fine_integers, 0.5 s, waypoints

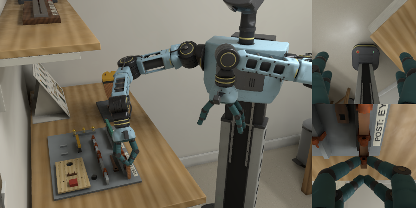R 503 -313 85, 25 28 -93, -72 70 1, 6, tips 18 -11 130, 19 11 130, -19 5 130, -19 -6 130. L 474 28 311, 0 0 -100, 0 -100 0, 112, tips 19 66 131, 19 -66 131, -19 -66 131, -19 66 131. Base. Camera 1444 268 822, -82 -40 -41, -44 90 -1
50319,-31277,8484,-10825,25656,2301,586,1823,-1117,13044,1857,1088,13045,-1857,534,12984,-1857,-567,13012,47352,2846,31109,-31398,-6,33,11170,1857,6611,13104,1857,-6612,13102,-1857,-6612,13102,-1857,6615,13101,0,0,0

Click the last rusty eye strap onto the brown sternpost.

50298,-31293,8472,-10834,25662,2296,1571,1822,-1777,13053,1857,1769,13058,-1857,1360,13014,-1857,-1414,13046,47353,2822,31096,-31393,-4,44,11170,1857,6611,13104,1857,-6612,13102,-1857,-6612,13102,-1857,6615,13101,-13,-1,0
